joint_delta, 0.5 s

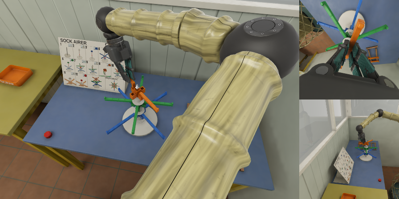R joints 104 27 70 94 -75 -97 9, 729 -91 1049, -21 -30 -93, 81 -59 0, 11. Torso joints 730. Camera 273 -302 1552, 58 14 -80, 25 -97 1

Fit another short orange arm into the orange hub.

R484495496494488504501489 T501
